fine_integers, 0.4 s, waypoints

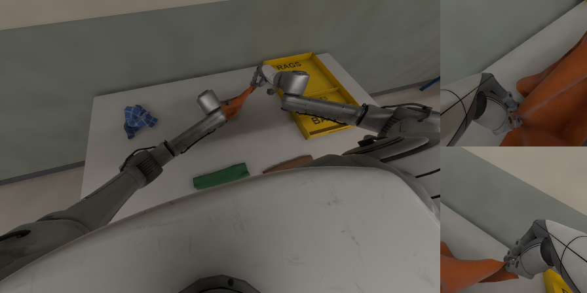R 635 -371 936, 41 18 -90, 90 9 43, 0, tips 17 42 135, 26 53 135, 6 52 136, -11 47 60. L 620 -127 821, 0 -3 -100, -100 -1 0, 0, tips 17 -40 135, 27 -52 135, 7 -52 135, -11 -47 60. Base. Camera 114 -23 1461, 41 -13 -90, -31 -95 0
63528,-37073,93622,19045,21639,6106,0,1706,4222,13527,2598,5256,13523,564,5178,13561,-1090,4669,6047,62032,-12731,82143,22164,-21967,422,0,1674,-4001,13490,2700,-5188,13494,739,-5238,13549,-1081,-4708,5993,0,0,0

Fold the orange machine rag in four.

63544,-37028,93948,19043,21643,6107,0,1973,6339,12767,2249,4267,13129,544,4258,13031,-1089,4676,6049,62017,-12531,83456,22187,-21992,525,0,1902,-6043,12732,2303,-4289,13102,579,-4330,13053,-1080,-4715,5992,4,7,0
